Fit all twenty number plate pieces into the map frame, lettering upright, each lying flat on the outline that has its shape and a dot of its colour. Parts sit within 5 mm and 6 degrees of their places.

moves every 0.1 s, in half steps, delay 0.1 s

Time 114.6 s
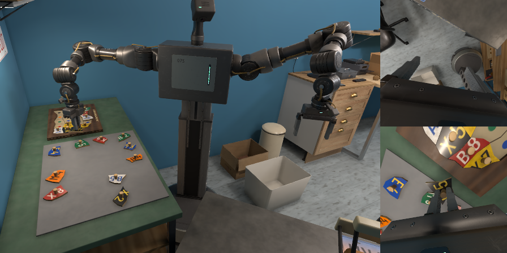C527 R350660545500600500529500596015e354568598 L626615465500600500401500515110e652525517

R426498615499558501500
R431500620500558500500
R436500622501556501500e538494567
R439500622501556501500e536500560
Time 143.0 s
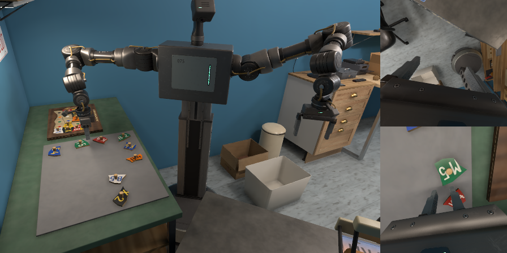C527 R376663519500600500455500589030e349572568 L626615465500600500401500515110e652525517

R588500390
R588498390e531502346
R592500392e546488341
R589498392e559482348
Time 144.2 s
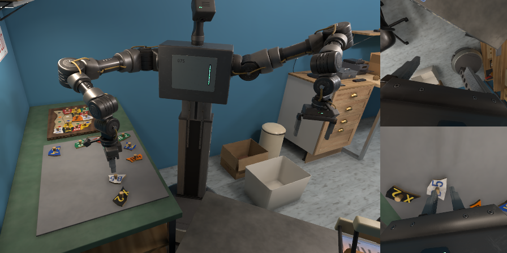C527 R423664461500600500455500589030e380570497 L626615465500600500401500515110e652525517

R513508484
R507504493
hold
R500500500
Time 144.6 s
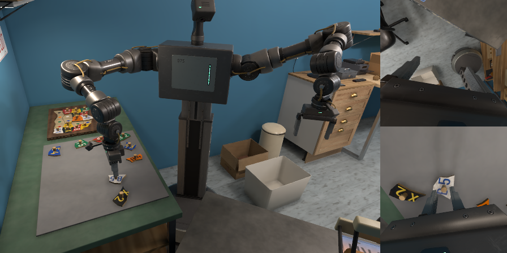C527 R426666458500600500455500589030e384571494 L626615465500600500401500515110e652525517

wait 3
R499512501
R500524503
R500532503
R499532501500500500479
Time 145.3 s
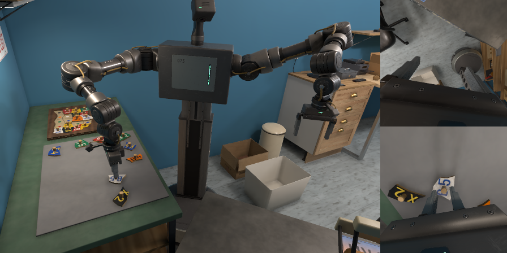C527 R426668458500600500455500589030e384573494 L626615465500600500401500515110e652525517

R500522500
hold
R500502500
R500502500
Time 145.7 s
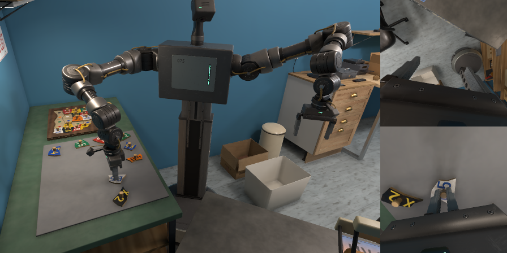C527 R426672459500600500455500589015e385575494 L626615465500600500401500515110e652525517

R500502500500500500495
hold
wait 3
R500488500
R499470501
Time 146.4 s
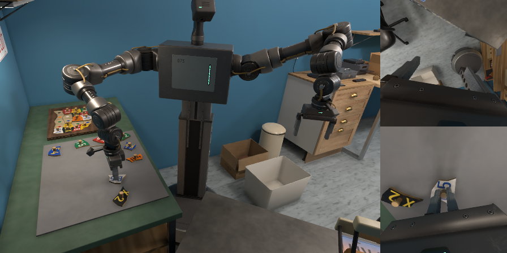C527 R426672459500600500455500589015e385575494 L626615465500600500401500515110e652525517

R496454504500502500500
R492448511e486462509
R482452521500506500500
R471464536500508500500
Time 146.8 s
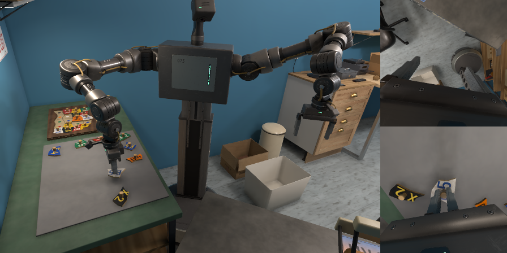C527 R425663460500600500456500590015e383570495 L626615465500600500401500515110e652525517

R453480557500514500500
R439488571501516499500
R426496587501520499500
R419498597500522500500
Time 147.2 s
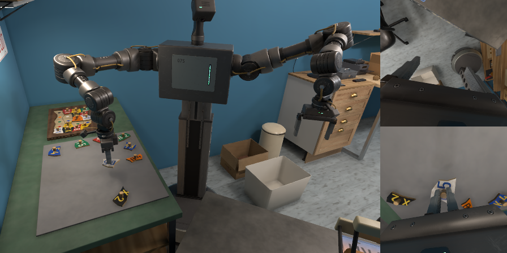C527 R413659474500600500467501594015e369567509 L626615465500600500401500515110e652525517

R413500606501524501500
R412500607501526501500e431498622
R411500608501526499500e436500636
R412500607500524500500e448504645
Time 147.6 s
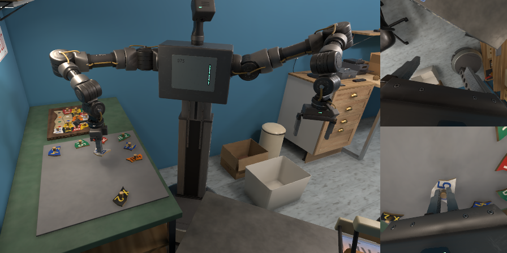C527 R398659493500600500481500598015e358567527 L626615465500600500401500515110e652525517

R411500608501524501500e458504652
R411500606501524501500
R411500606500526500500
R412500604500526500500
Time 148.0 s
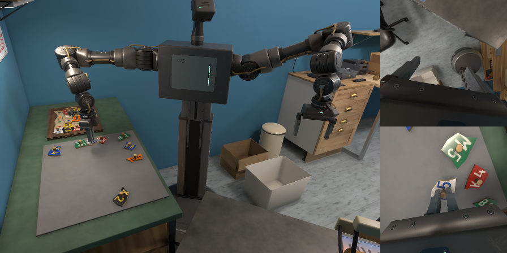C527 R380659515500600500498500600015e350568558 L626615465500600500401500515110e652525517

R412500607500526500500
R412500607500524500500
R412502607501524501500e527486624
R412500607501524501500e532468604 Le500498500
